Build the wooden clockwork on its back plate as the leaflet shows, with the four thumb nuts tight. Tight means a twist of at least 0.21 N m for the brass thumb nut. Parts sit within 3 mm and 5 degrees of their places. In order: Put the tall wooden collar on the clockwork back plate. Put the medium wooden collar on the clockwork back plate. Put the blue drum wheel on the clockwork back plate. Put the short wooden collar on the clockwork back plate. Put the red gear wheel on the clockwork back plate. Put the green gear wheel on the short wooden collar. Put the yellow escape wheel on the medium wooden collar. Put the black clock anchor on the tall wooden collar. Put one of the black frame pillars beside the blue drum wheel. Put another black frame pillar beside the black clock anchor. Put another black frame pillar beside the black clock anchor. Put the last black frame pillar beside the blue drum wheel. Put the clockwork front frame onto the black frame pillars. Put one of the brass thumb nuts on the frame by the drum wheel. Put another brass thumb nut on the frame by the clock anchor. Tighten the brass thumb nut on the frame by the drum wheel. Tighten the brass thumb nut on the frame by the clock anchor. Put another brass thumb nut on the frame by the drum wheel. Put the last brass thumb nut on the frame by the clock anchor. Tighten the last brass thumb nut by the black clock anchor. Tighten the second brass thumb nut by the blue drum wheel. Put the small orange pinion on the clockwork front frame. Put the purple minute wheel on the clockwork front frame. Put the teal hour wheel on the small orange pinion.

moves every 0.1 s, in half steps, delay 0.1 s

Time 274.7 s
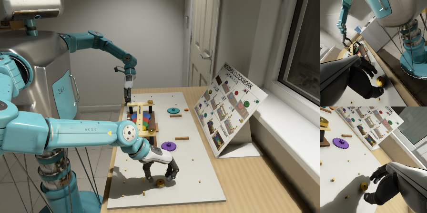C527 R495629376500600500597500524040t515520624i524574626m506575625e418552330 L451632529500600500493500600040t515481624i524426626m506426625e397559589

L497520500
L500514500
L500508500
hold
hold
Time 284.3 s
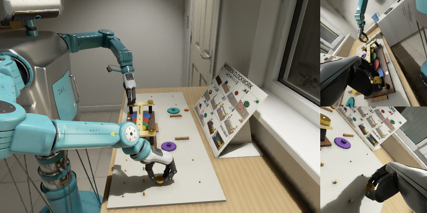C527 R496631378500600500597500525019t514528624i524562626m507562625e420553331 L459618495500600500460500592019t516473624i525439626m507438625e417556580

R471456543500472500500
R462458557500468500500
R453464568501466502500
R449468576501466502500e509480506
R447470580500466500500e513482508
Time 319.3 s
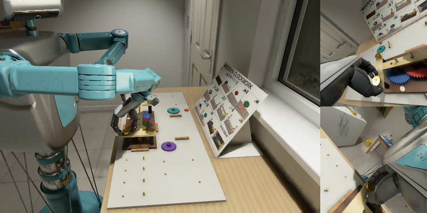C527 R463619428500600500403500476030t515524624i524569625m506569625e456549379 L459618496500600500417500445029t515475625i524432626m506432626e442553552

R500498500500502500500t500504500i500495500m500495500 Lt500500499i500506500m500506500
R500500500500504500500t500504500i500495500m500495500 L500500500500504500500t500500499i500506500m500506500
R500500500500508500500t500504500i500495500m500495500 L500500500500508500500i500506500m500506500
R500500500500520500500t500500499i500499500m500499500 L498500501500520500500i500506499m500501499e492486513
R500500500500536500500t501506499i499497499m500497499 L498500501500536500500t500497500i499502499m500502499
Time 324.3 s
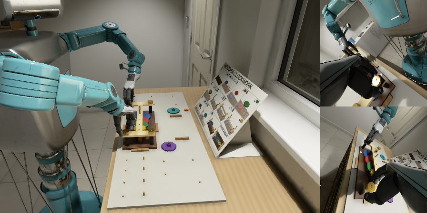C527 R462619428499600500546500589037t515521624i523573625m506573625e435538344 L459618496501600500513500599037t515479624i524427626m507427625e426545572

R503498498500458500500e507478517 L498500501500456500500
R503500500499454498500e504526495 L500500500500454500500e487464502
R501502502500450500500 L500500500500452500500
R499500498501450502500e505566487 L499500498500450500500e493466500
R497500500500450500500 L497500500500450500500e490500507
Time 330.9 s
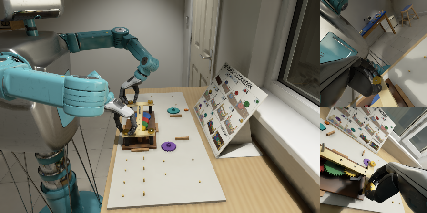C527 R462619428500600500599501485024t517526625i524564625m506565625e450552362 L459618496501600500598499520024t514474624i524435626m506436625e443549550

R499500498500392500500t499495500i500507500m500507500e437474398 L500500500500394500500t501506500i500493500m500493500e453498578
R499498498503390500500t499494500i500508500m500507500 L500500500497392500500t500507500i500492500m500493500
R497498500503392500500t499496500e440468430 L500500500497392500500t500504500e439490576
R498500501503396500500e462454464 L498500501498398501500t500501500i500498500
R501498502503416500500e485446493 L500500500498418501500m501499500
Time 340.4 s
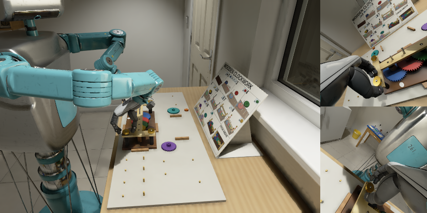C527 R462618429499600501400499492037t515521624i524572625m507573625e455551373 L459618496500600499409500458037t515479624i524427625m507427625e438554559

L500500500
L500500500501498502500
L500500500
R502500499t500503500i500498500m500497500 Lt500497500i500503500m500504500
R502502499t500509500i500492500m500491500 L500502500t500491500i500509500m500510500
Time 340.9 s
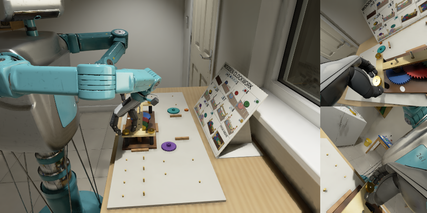C527 R462618428500600501403500476037t515521624i524572625m507573625e456549378 L459618496500600500417500445037t515479624i524427625m507427625e442553552

Rt500511500i500490500m500489500 L500504500t500489500i500512500m500512500
R500502500t500501500i499500500m500499500 Lt500491500i499505500m500506500
R500502500500502500500t501508498i499497499m500497498 L500502500500502500500t500500499i499503500
R500502500500504500500t502520493i498492497m499492496 L500502500500504500500t501488496i499505498m499506497
R500500500500510500500t503529489i498486496m499487495 L501502502500510500500t502477492i498511496m499512494
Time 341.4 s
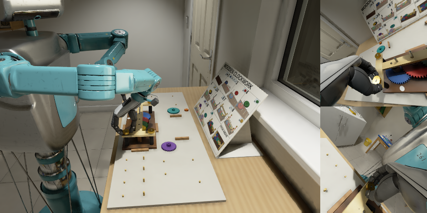C527 R462619428500600501403500477022t515529624i524566625m507565624e456549378 L459619496500600500416500446022t515473624i524436626m507436626e442553552

R499500498500524500500 L500500500500522500500t503470489i498514495m499515493
R499500498500540500500i498487496m500487495 L500500500500540500500m499513494e481484528
R499498498498564501500e487496458 L500500500500564500500t503471489i498514495m499513494
R499500498498584501500t505527489 L500500500500582500500
R499500498500592500500 L500500500500588500500e438478574
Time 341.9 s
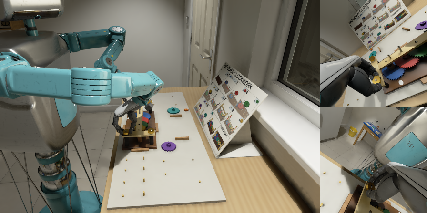C527 R462619428500600500403500525019t513531623i523564624m507564624e453550369 L459619496500600500401500489018t515471624i524437625m505439624e435549563

R499500498500594500500e465494424 L500500500500590500500
R499500498500594500500 L500500500500590500500
R497500500500594500500e457488430 L498500501500586500500
R500498500501592502500 L498500501500576500500e464480526
R500500500501590502500 L500500500500566500500e477490516
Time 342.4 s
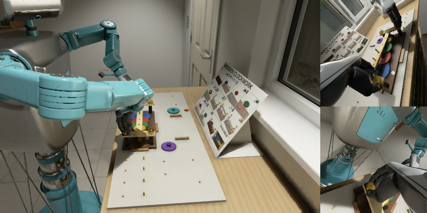C527 R462619428500600499449501586019t514531623i523564624m507564624e445548354 L459619496501600501419500559018t516470624i524437625m505438624e422544575

R500500500500582500500 L500500500498560501500e487496509
R500500500502574499500e471472469 L498500501498560501500e496496501
R500500500502566499500e478478479 L500500500500556500500
R498498501500558500500e485488486 L500500500502552499500e508508494
R500498503501540502500 L501500502502554499500
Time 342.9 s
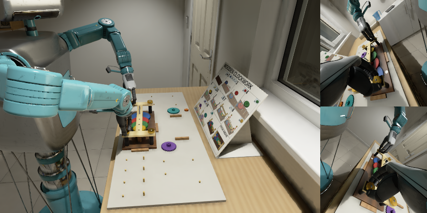C527 R462619428500600500516500599018t514531623i523564625m507564624e436541344 L459619496501600500461500592018t516471624i524437625m505439624e420541577

L501500502500558500500t501472489i498515495m500512495
R503498500500504500500t507527490 L499500498500542500500
hold
hold
hold
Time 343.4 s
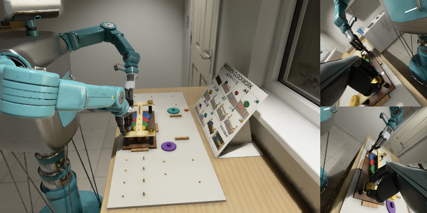C527 R462619428499600500528500596019t513531623i523564624m507564624e435541343 L459619496501600500493500600018t515471624i524437625m505439625e422546576

R500500500500508500500 L500500500500508500500
R500500500498528501500e493524490 L500500500500528500500
R500500500498546501500 L499500498500546500500
R500500500500556500500 L499500498500556500500
R500498500502552499500t508527489i498487496 L500498500500550500500
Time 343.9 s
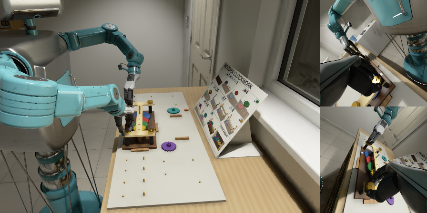C527 R462619428499600500550501587019t513531624i523564624m507564624e434545341 L459619496501600500517500598018t515471624i524437625m505439625e424548574

R501498502502530499500 L500498500500528500500t500473490
hold
hold
L500500500500502500500
L500500500500518500500t500474490m500511495
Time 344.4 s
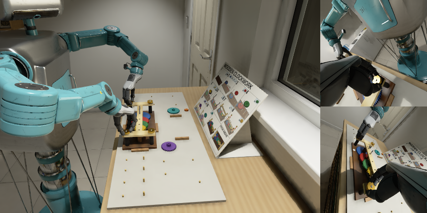C527 R462619428499600501565500576018t513531624i523564625m507564624e434549341 L459619496501600500535500594018t515471624i524437625m505439625e428550571

L500498500500538500500
L500500500500552500500
L498500501502556499500e535500463
Rt509528489 L498498501502540499500
L498498501501518502500m500510496
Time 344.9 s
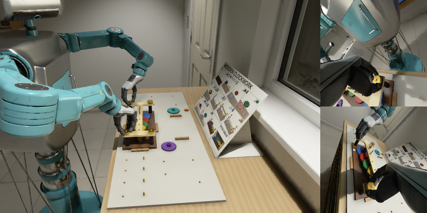C527 R462619428499600501565500576018t513531624i523564625m507564624e434549341 L459619496501600499567500574017t515471624i524437625m506439625e434552565

hold
L498500501500500500500
Lt500475491i498515495m500509496
Rt508524491i499489496m499489495 Lt500479493i498512496m500508497
Rt503510497i499495498m499495498 Lt500491498i499505499m500503499
R500498500500498500500t500499500i500501500m500501500 L498500501500498500500t500501500i500499500m500499500
R500498500500494500500t500499500 L500498503500494500500
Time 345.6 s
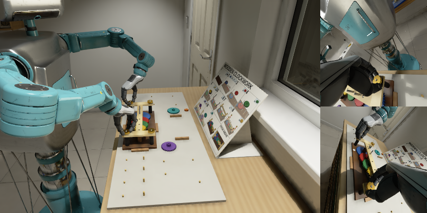C527 R462619428499600501564500576020t514530624i524564625m507564624e434549341 L459619496501600499570500572019t515472624i524436625m506439625e435552563

R500496503500490500500t500499500i500502500m500502500 L500498503500488500500t499501500i500498500m500498500
R498498501500482500500t500499500i500502500m500502500 L498498501500482500500t500502500i500498500m500498500
R500500500500476500500t500496500i500504500m500505500 L498498501500474500500t500504500i500496500m500496500
R500500500500476500500t501492500i500506500m500507500e501478502 L500500500500458500500t500508500i500494500m500489500
R500500500500478500500t501494500m500505500 L500500500500444500500t500505500m501491500
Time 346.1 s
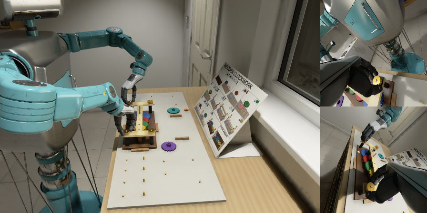C527 R462618429499600501552500585028t513526624i524569625m507569625e434547341 L459618496501600500556500583028t515476624i524431626m506434625e433551566

R500500500500486500500 L500500500500436500500m501495500e461484538
Rt501499500 L500500500500436500500
Ri500500501m500500501 L500498500497456500500
L500498500497482500500
L500500500
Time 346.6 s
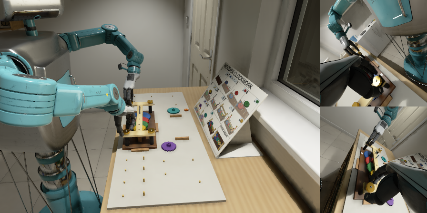C527 R462618429499600501545500590037t515521624i524573625m507573625e434544341 L459618496501600499511500599037t515480624i524428626m507427626e424549574

hold
Rt500501501i500497500m500498500 Lt500499501i500502500m500502500
Rt500507501i500492500m500492500 L500502500t500493500i500508500m500508500
R500502500t500512500i500489500m500488500 L500504500t500488500i500511500m500512500
Rt500508500i500494500m500494500 Lt500494499i500503499m500503499
R500502500t500506499m499499499 Lt501500500i500502500m500502500
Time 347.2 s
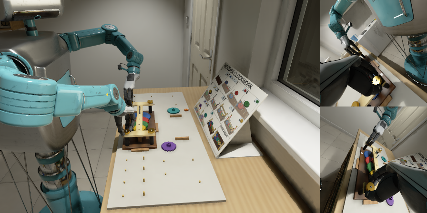C527 R462619429499600501545500589022t515528625i524565626m507565626e434544341 L459619496501600499511501599022t515473625i524436626m507435626e424549574

Rt501509497i499494498m499494497 Lt501491498i499506499m500506498
Rt502520493i498488496m499488495 Lt502480494i498512497m499512496
Rt503526491i498485495m499486495 Lt503469488i498516494m499516493
Rt502521493i498488496m500489496
L500500500i497515494
Li497515495
hold
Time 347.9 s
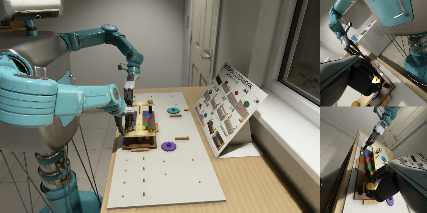C527 R462619429499600501545500589019t515529624i524563625m506563625e434544341 L459619496501600499511501599018t515470624i525438625m506437625e424549574

hold
Lt502474490i497513495m499513494
R502500499 L500500500503502500500t502476491m499512495
R502500499500504500500 L499500498503504500500t502477492i497512496
R502500499498514501500 L499500498500514500500m500511495
R502500499498526501500t503524491i498487495m499488495 L500500500500526500500
R500500500500536500500 L500500500500536500500t501477492e520504483
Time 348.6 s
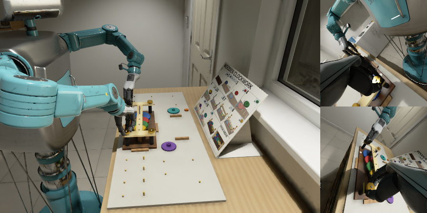C527 R462619429499600500551501586019t514529624i524563625m507563625e434545341 L458619496501600500518500598018t516471624i524438625m505438625e425549574

R500500500500544500500t505526490i497487495m499487495 L500500500500544500500
R500500500500548500500t506526490 L500500500500548500500
R501500502500548500500t508526490i497487495 L502500499500548500500t497476491i498514495m501511495
R501500502502534499500t509525491 L502500499502534499500
Lt494475491
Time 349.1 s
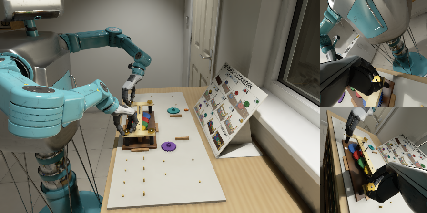C527 R462619429499600501580500560017t509530623i525562625m506563625e436551343 L459619496501600499555500583017t521470624i524438625m506439624e431552568

Rt512524492i497489497m500488495 Lt492475490m500510496
hold
R501498502498502501500t513522493m499489496 L500500500500502500500t491475491m499509497
R501500502498514501500t513521493i497490496 L500500500500514500500
R501500502500528500500t513520494i497490497m499490496 L500500500500528500500t489476491e516496481
R500500500500534500500t512519494i498491497m500492496 L500500500500528500500
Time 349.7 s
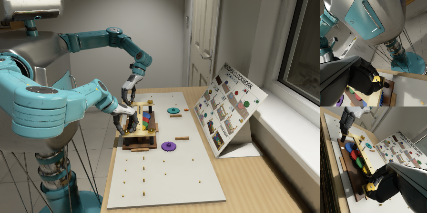C527 R462619429499600500584500554018t510530624i524561625m506563625e437552344 L459619496501600500560499580017t521470624i524438625m505439625e433552566

R500500500500536500500t512519494e523504528 L502500499500520500500t489478492i498512496
R500500503500536500500t512519494 Lm501508496
R500500503500534500500t513520493i498490496m499491496 Lt489479492
R500500503500524500500t513522493i497489496m499490496 Lt488479492i498511496m501508497
Rt514523492
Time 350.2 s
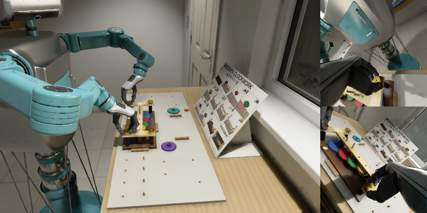C527 R462619429500600501597500526018t511529624i524562625m507563625e442554350 L459619496501600499570500571017t519471624i524438625m506439625e435552563

Rt514526491i497488496m499489495 Lt489477491i498512496
Rt515526490
Rt513523492i498489496m500490496 L500500497500502500500t491480493i499510497m500508497
Rt506510498i499495499m500496499 Lt495492498i499504499m500503499
Rt500499500i500501500m500501500 Lt500501500i500499500m500499500
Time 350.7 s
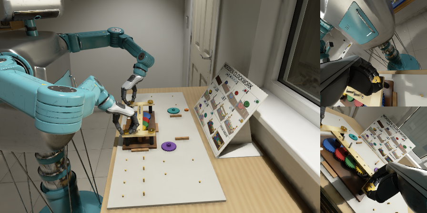C527 R462619429500600501598500522018t510529624i524562625m506563625e443554351 L459619496501600500570500571018t519471624i524438625m506438625e435552563

Rt500499500 Lt500501500
Rt501498500i500502500m500502500 Lt499501500i500498500m500498500
Rt502498500i500502500m500502500 Lt498501500i500498500m500498500
Rt502496500i500505500m500504500 L500500500t498504500i500495500m500495500
R500500500t504493500i500508500m500507500 Lt496508500i500492500m500491500
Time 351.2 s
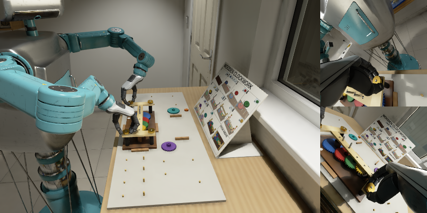C527 R462619429500600501598500521025t510525624i524565625m506566625e443554351 L459619496501600500571500570024t519475625i524436625m506436625e435552563

Rt504495500i500507500 Lt496508499i500493500
Rm500504500 Lt497503500
Rt502500500i500502500 Lt499499500
hold
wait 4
R500490500 L500488500
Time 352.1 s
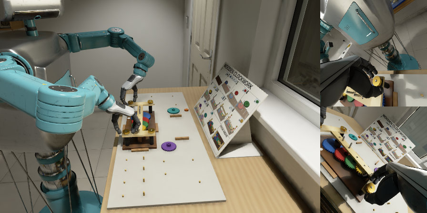C527 R462619429500600501598500521037t515521624i524573625m506572625e443554351 L459619496501600500571500570037t516480624i524428625m506427625e435552563

R502478499 L500478500500496500500
R509466499500496500500 L500484500500472500500
R522460499500488500500 L500496500500444500500
R548466498498478501500 L501500502500432500500e458488545
R573478495498472501500e483474480 L500498500498436501500
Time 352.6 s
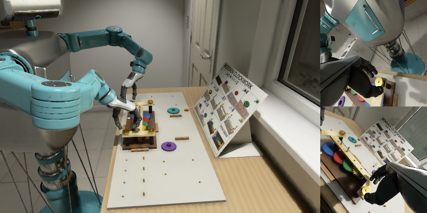C527 R466611429499600501596500527037t515521624i524573625m506572625e441549348 L459616496501600500549499587037t516480624i524428625m506427625e429549569

R589490493500470500500e488484487 L499488498498460501500
R593502492502470499500e496494498 L503478500500484500500
R593516492502472499500 L515474504500488500500
R593528492502474499500 L529476506500482500500
R586542493499472498500 L547482511500472500500
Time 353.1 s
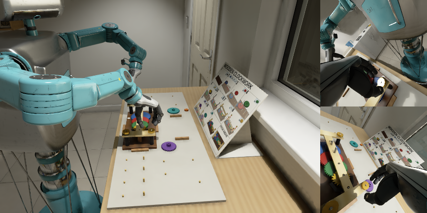C527 R490611427499600500585501552037t515521624i524573625m506572625e441547349 L461611496501600500521500598037t516480624i524428625m506427625e426546573

R577552494499472498500 L559488514500466500500
R556558496502476499500 L569492514500464500500
R535556497502484499500 L580494516500462500500e515494487
R516544498499492498500e510518515 L589498518500462500500e519492479
R504530499499496498500e505506511 L596500520499462498500e525496477
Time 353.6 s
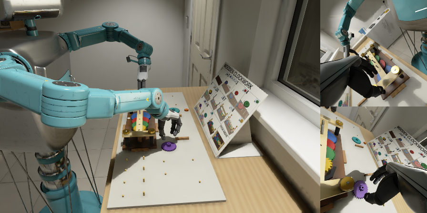C527 R505624425499600500574500568037t515521624i524573625m506572625e445553354 L477609499500600500492500600037t516480624i524428625m506427625e427545571

R500514500 L597500522499462498500e528500470
L598506521500462500500e532506465
L601506521502464499500e534506458
L601508521502464499500
L596508520500462497500
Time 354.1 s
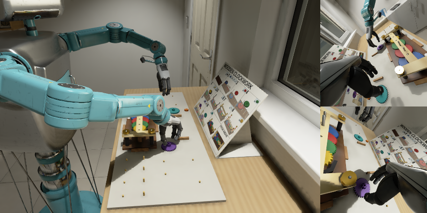C527 R506628425500600500572500569037t515521624i524573625m506572625e446554355 L503609505499600500458500591037t516480624i524428625m506427625e436545562

L587512519500462497500
L580512516502462499500
L571512513502462499500
L554512510502468499500
L537512508500474500500
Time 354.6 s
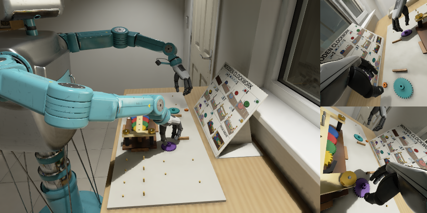C527 R506628425500600500572500569037t515521624i524573625m506572625e446554355 L528612509499600500427500569037t516480624i524428625m506427625e445551545

L526514506500482500500
L518512504500488497500
L508508501
L503504500
hold
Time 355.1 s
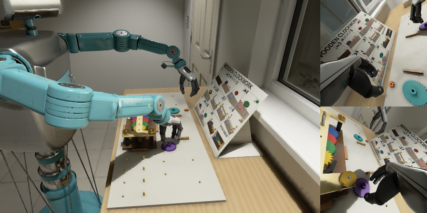C527 R506628425500600500572500569037t515521624i524573625m506572625e446554355 L533615511500600500419500559037t516480624i524428625m506427625e446553542

L500500500
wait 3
Li500499500
Lt499503501i499495501m500504498
Lt499513502i497484502m499517487
Lt499524500i494476500m499525471
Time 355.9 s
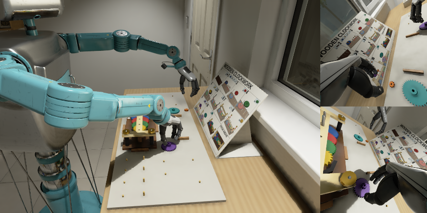C527 R506628425500600500572500569037t515521624i524573625m506572625e446554355 L533615511500600500419500559038t515480625i524426626m506428625e446553542

Lt500527498i493476498m500523456
Lt501520497i494483497m501512468
Li497491497m501501483
Lm500500492
hold
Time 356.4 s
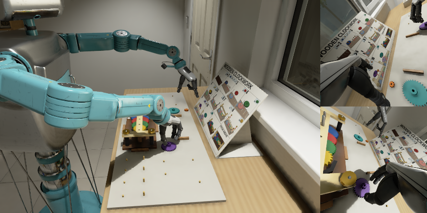C527 R506628425500600500572500569037t515521624i524573625m506572625e446554355 L533615511500600500419500559069t515511623i516397625m506456579e446553542

Lt500498501i500503501
L500504500t500492501i500508500
L502510499t500488501i500511500
L500512497t500487501i500510497
L499510498i500510489e503496498
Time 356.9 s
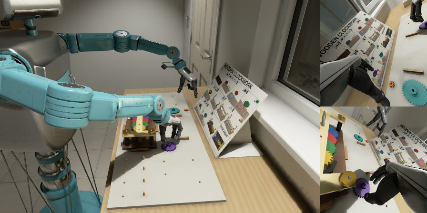C527 R506628425500600500572500569037t515521624i524573625m506572625e446554355 L533616510500600500419500559056t515504624i516409626m506456574e447554541

L499510498i500512483e502498499
L500510497t499499497i500510485
L499512498t500496493i501509492
L500512500t500491486i501505498
L500512500t501489484i501505500
